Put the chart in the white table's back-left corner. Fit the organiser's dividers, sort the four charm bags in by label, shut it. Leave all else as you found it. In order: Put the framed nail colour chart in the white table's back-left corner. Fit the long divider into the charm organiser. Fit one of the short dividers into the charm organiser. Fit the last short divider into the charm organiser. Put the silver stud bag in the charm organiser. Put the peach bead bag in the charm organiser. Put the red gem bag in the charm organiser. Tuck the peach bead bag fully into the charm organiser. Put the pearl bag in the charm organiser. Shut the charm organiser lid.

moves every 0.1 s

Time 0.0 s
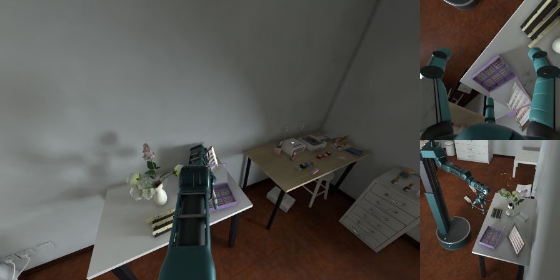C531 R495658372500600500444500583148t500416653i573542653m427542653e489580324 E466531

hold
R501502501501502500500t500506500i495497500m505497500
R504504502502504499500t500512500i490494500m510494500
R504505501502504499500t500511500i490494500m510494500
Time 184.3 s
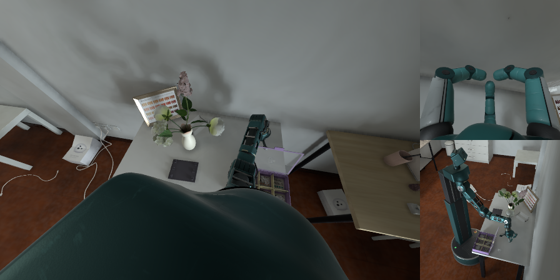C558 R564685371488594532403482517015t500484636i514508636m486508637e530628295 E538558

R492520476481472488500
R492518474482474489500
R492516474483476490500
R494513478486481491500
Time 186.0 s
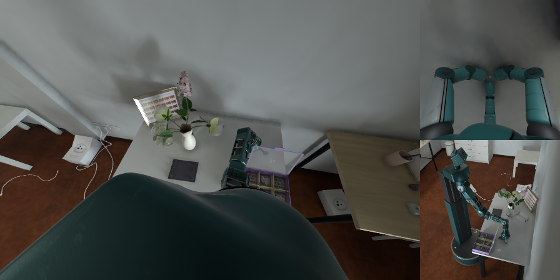C558 R561703354501600498403501475015t500484636i514508636m487508636e523633289 E538558

hold
hold
Rt500503500i498499500m502499500
Rt500505500i496498500m504498500
Rm504498501
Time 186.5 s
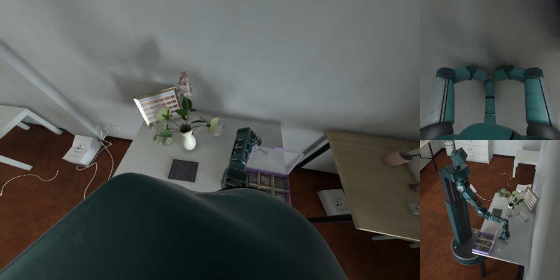C558 R561703354501600498403501475011t500486636i512507636m488507636e523633289 E538558

R500501499t500504501i496498501m503498501
Rt500504501i496498501m503498501
Rt500504500i496498500m504498500
Rt500505500i496497500m504498500
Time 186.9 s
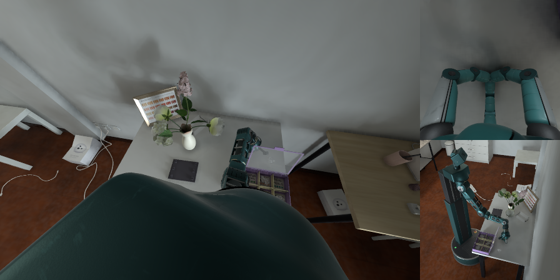C558 R561703354501600498403501475001t500491637i508505637m492504636e524633289 E538558

Rt500505500i495497500m504498500
Rt500505500m504498500
Rt500501499i498499499m501499499
Rt500504497i495497496m505497496
Rt500505496i493496494m507496495
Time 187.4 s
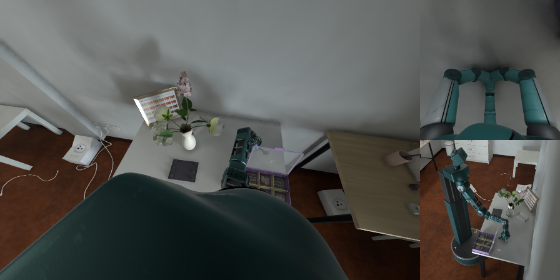C558 R561703354502600498403501475000t500493637i507504638m494504637e524633289 E538558

Ri493496495
hold
Rm505497496
hold
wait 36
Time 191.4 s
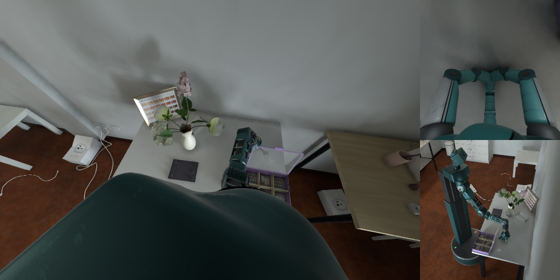C558 R561703354501600498403501475000t500493637i507504638m494503637e524633289 E538558

R500499500
R500496500
R500494501
R500491501
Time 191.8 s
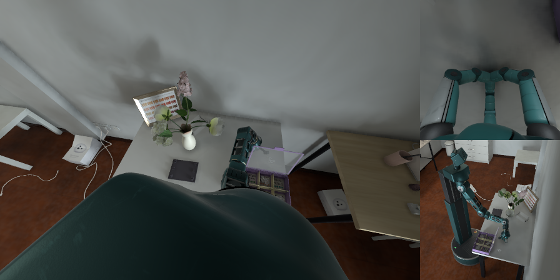C558 R561701353501600498403501475000t500494637i506504638m494503637e523634288 E538558

R499487503
R499485505
R500485507
R501486508t500504497i495497496m504498497
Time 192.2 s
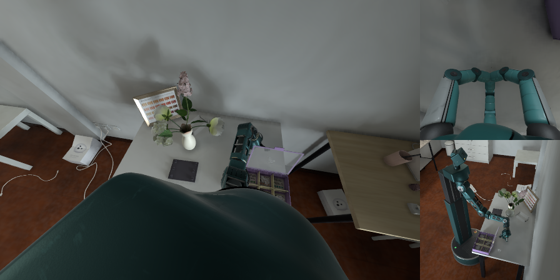C558 R561695356501600498403501475000t500493637i507504638m494504637e523633290 E538558

R500491506i496498496
Rt500503497
hold
Rt500503498
R501500499m503498498
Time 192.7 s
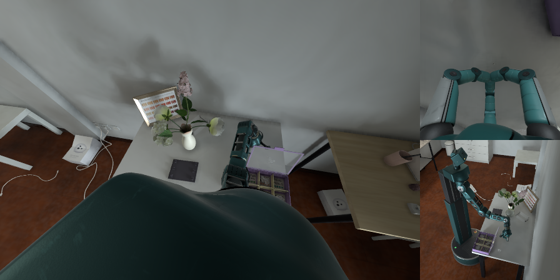C558 R561694357501600498403501475000t500493637i507504638m494504637e524632291 E538558

R501503498t500500499i499499498m500500499
R500507496501501500500t500494499i504502498m495503499
R500509496501502501500t500490500i507504499m492505500
R500509496501502501500t500492500
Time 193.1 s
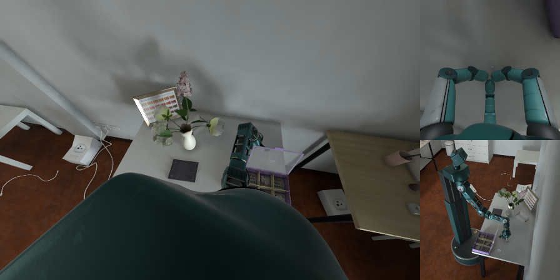C558 R561696356500600499403500477011t500485637i511506636m488507636e524633290 E538558

R500508496
R500509495501501500500
R500508497
R500507497
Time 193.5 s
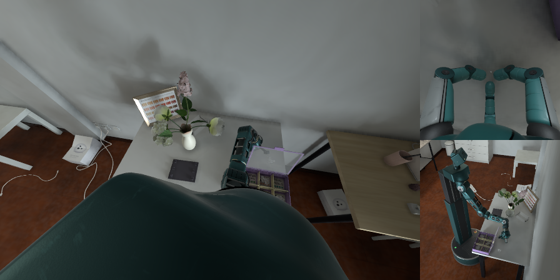C558 R561700354500600500402500478017t500483637i514508637m485509637e523634288 E538558

R500507498t500501500m501499500
R500508499
R500509500
R500509500
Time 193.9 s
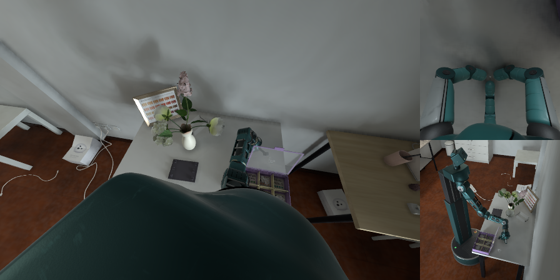C558 R561703354500600500402500478015t500484637i514508637m486508637e523634288 E538558

R500505500
hold
hold
R500503499
Rt500504500i496498500m504498500
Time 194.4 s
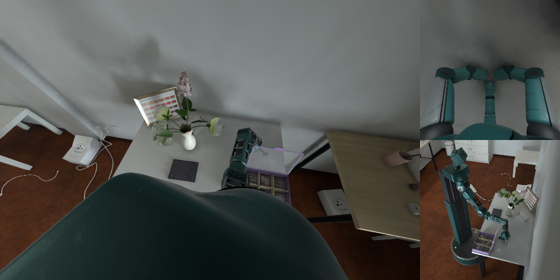C558 R561703354500600500403500478014t500484636i514508636m487508636e524634289 E538558

hold
Rt500504500
Rt500504501i496498501m504498501
hold
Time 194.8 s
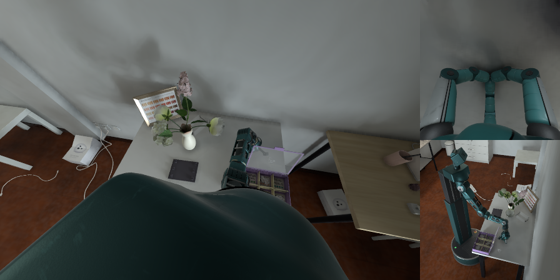C558 R561703354500600500403501478003t500490636i509505636m492505636e524634288 E538558

Rt500504501i497498501m503498501
Rt500504500i496498500m504498500
Rt500505500i496498500m504498500
Rt500505500i496497500m504497500
Rt500501499i498499499m501499499
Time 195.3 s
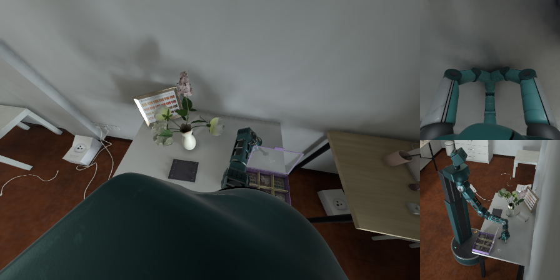C558 R561703354501600500402501478000t500493638i508504638m493504638e524634289 E538558

Rt500504497i495497496m505497496
Rt500505496i493496495m507496495
hold
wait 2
R500501499
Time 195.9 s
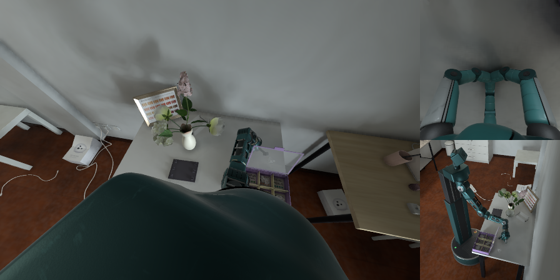C558 R561703354501600500403501478000t500493637i507504637m494504637e524634289 E538558

R500498499
R500495499
R499492500
R499487502i495497496
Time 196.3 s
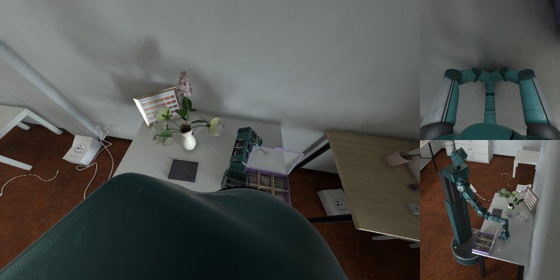C558 R561701354500600500402500478000t500493637i506503637m494503637e523634288 E538558

R500484505
R500483508
R500485510
R500491507t500504497i496498497m504497497
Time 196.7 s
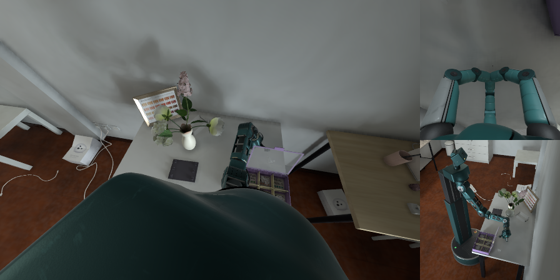C558 R561694357500600500402500478000t500493638i507504637m494504637e524632290 E538558

Rt500503497
R500500500m504498497
hold
Ri497498497m503498497
R500503498t500500498i499500498m501500498
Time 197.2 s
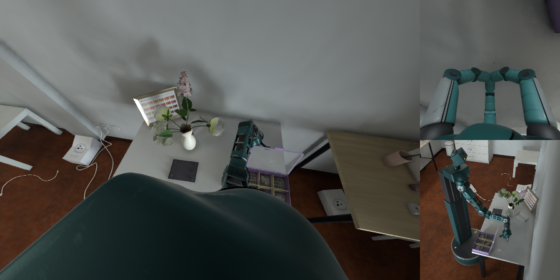C558 R561694357500600500402500478000t500493637i507504637m494504637e524632291 E538558

R500506496t500494499i504502499m495503499
R500508495t500491500i507504500m492504500
R500509495t500492500
R500509495
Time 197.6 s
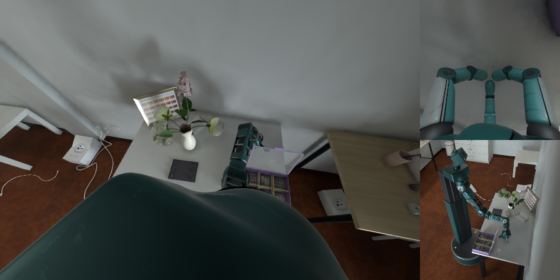C558 R561697356500600500403500478013t500485637i512507637m487507636e524633289 E538558

R501508495i502501500
R501507496
R500507497t500501500
R499507498m501500500
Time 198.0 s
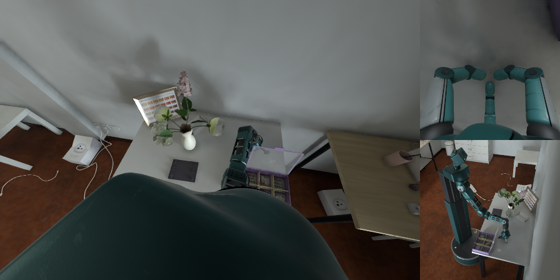C558 R561700354500600500402500478016t500483637i514508637m486508637e523634288 E538558

R500508498
R500509499
R500509500
R500505500
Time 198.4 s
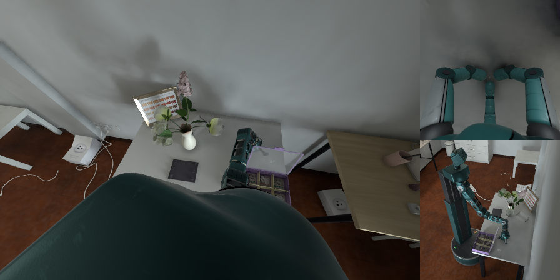C558 R561703354500600500402500478015t500484636i514508636m486508636e524634288 E538558

hold
hold
Rt500505500i496498500m504498500
hold
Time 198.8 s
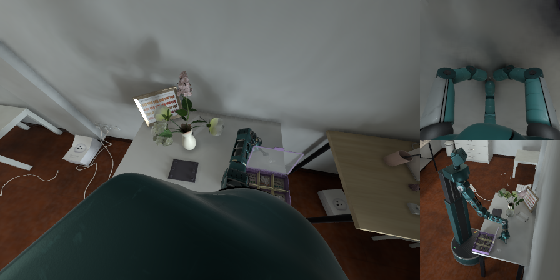C558 R561703354500600500402500478011t500487636i512507636m488507636e524634288 E538558

Ri496498500m504498500
Rt500504500i496498500m504498500
Rt500504501i496498501m504498501
Rt500504501i496498501m504498501
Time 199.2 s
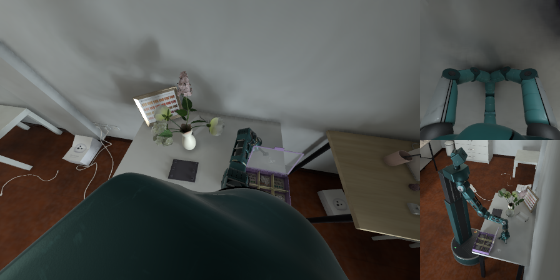C558 R561703354500600500402500478001t500492636i508505636m492504636e524634288 E538558

Rt500504500i496498500m504498500
Rt500505500i495497500m505497500
Rt500506499
Rt500504497i495497496m505497496
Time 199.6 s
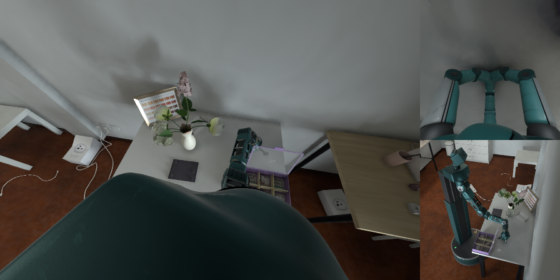C558 R562703354501600500402501478000t500493639i507504639m494504638e524634289 E538558

Rt500511491i486492488m514492488
Rt500517485i479488478m521488478
Rt500519484i477486476m523487476
hold
hold
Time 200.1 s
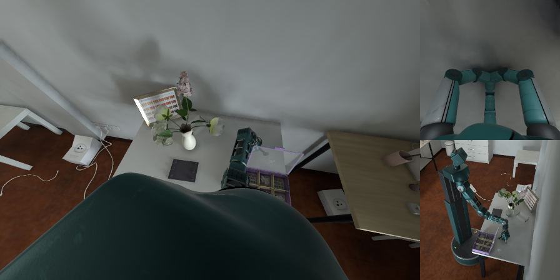C558 R561703354500600500402501478000t500494637i505503637m494503636e524634288 E538558

R500499499
R500496499
R500493500
R500490501
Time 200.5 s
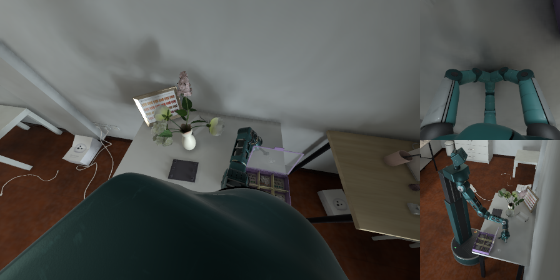C558 R561701354500600500402500478000t500494637i506503637m494503637e523634288 E538558

R499487503
R499485505
R500484508
R501485510
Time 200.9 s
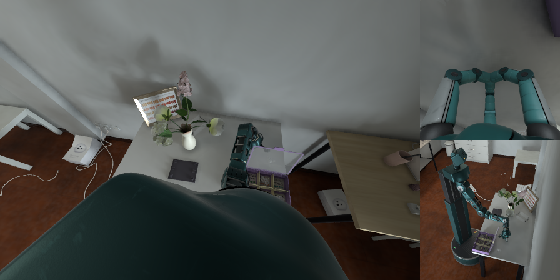C558 R561695356500600500402500478000t500494637i506503637m494503637e524633289 E538558

R500490507
hold
R500500500
hold
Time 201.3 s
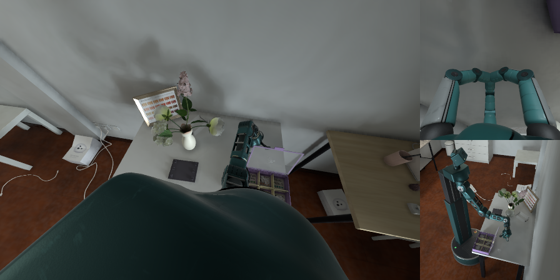C558 R561693357500600500403500478000t500494637i506503637m494503637e524632291 E538558

hold
hold
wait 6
R494489501496496500500
R488477501493492500500
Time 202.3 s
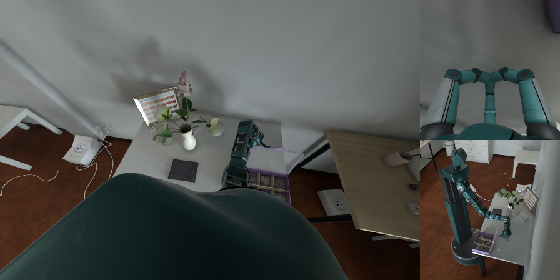C558 R560692357500600498403500476000t500494637i506503637m494503637e524632291 E538558

R482467500491489499500
R478463496490489499500
R475462490492492500500
R474465484495496501500
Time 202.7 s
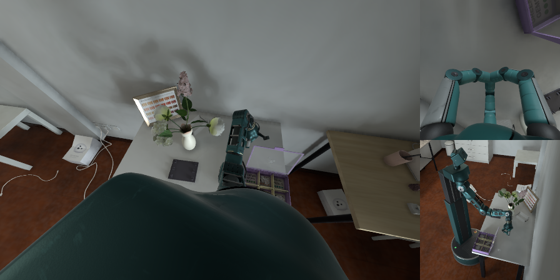C558 R552677355503599486407497463000t500494637i506503637m494503637e520631293 E538558

R473471477499500502500
R472477472502503503500
R470486468504506504500
R469493466506509504500
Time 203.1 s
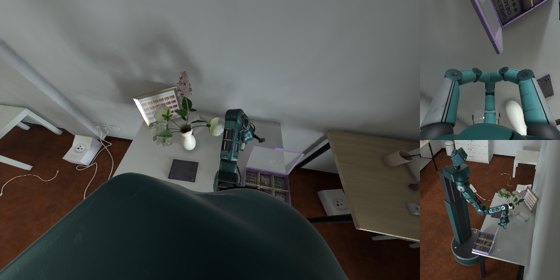C558 R540667344499599489406495465000t500494637i506503637m494503637e515636285 E538558

R471501464507512503500
R476507461507515502500
R493511460506518500500
R510513461504520500500
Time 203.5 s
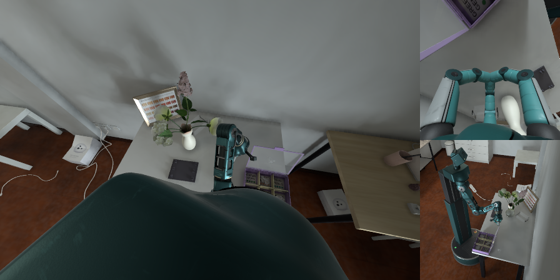C558 R531669329496600500401496484000t500494637i506503637m494503637e511644269 E538558

R525513465502520500500
R533513469500519500500
R536511473499517500500
R537510474498516499500
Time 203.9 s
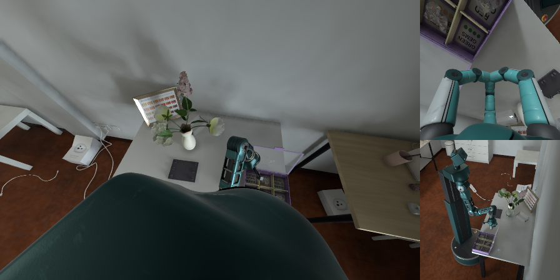C558 R544674316496600503401496512000t500494637i506503637m494503637e513646260 E538558

R538510475498515499500
R539509475498515499500
R539509475498514499500
R539508475498513499500
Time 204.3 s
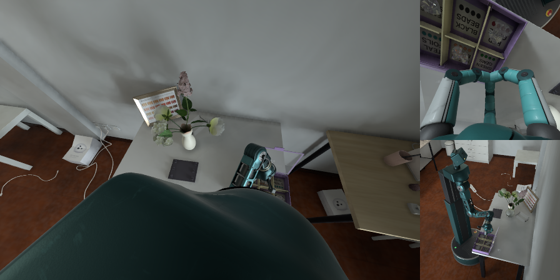C558 R560678305497600501406497533000t500494637i506503637m494503637e516646257 E538558

R539508475499513498500
R539508476499513498500
R538508475499513499500
R538507475499512499500
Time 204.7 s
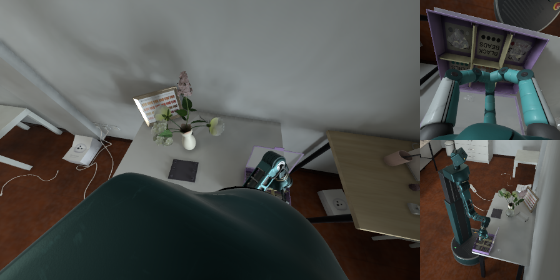C558 R576681295498600500413498550000t500494637i506503637m494503637e521646257 E538558

R539507474499512498500
R537508475499511498500
R528514481499510498500
R518521488500508499500
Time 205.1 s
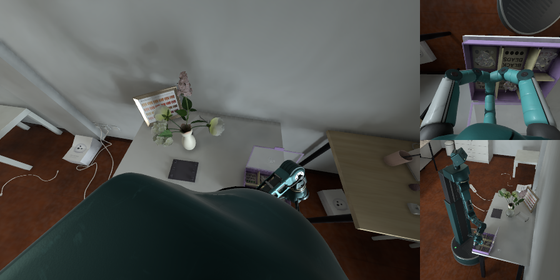C558 R591686285499600500423499563000t500494637i506503637m494503637e527644258 E538558

R508522494500505499500
R502518498500503499500
R499511500
hold
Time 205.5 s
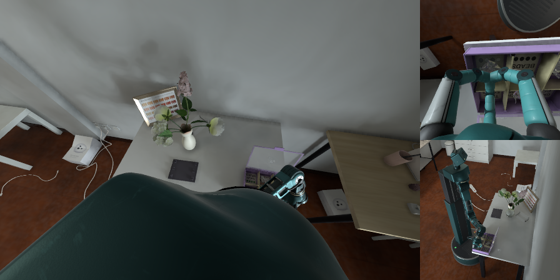C558 R593693284500600500426500567000t500494637i506503637m494503637e528644257 E538558

R500500500
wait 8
Rt500516486i479488479m521488479
Rt500507492i489494488m511493488
Rt500495498i502501497m498501497
Rt500490500i508504500m492505500
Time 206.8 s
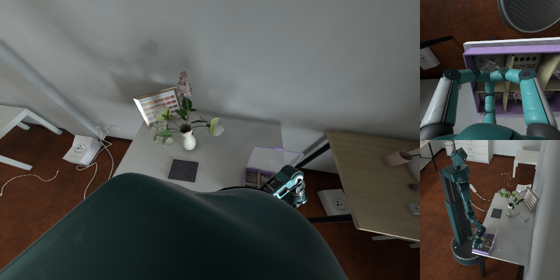C558 R593693284500600500426500567002t500491636i508505636m492505636e527644257 E538558

Ri508505500m492505500
Rt500494501i507504501
Ri503502500m498501500
Ri500500501
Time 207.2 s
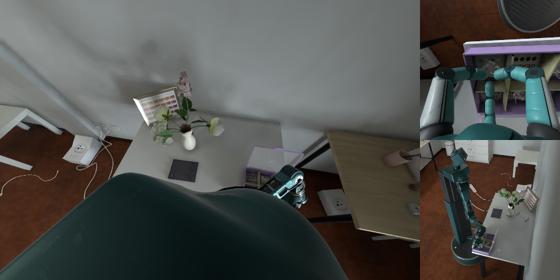C558 R593693284500600500426500567017t500484637i515509636m486508636e527644257 E538558

Ri499499500
hold
hold
R499490500
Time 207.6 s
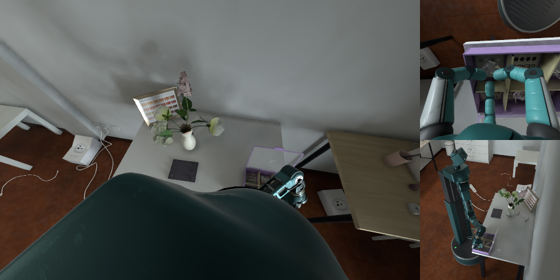C558 R593693284500600500426500567016t500484637i514508637m486508636e527644257 E538558

R497480501500499500500
R488475502500494500500
R477477503500490500500
R467484504500487500500
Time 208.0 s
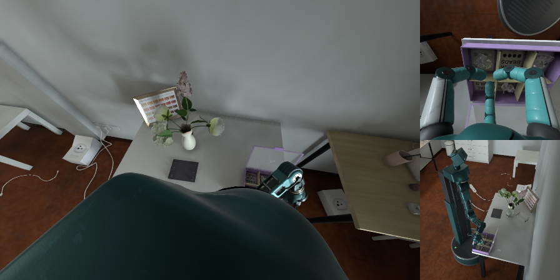C558 R587683285501600500420500560016t500484637i514508637m486508636e524645256 E538558

R463489504500485500500
R467493504500486501500
R476495503500489501500
R487498502
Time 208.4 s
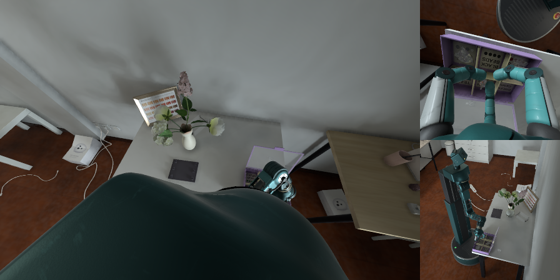C558 R575680286500600500410500545016t500484637i514508637m486508636e516647251 E538558

hold
hold
hold
Rt500498502i502501502m498501503
Rt500484512i514508512m486508513
